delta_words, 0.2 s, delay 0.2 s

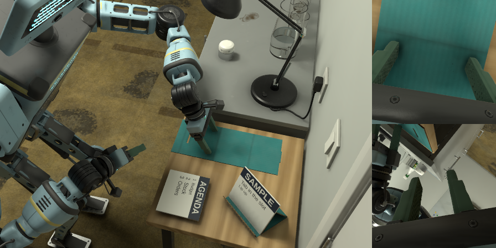R -145 981 749, 61 36 71, -62 77 14, 34. L 91 1029 835, 42 90 -11, -27 0 -96, 90. Base. Camera 1807, 1 75 66, 100 -1 0

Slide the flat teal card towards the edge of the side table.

R right 6 down 17 away 30 tipnear 15 cw 1 tipright 21 L left 42 down 6 away 11 tipaway 0 open 1
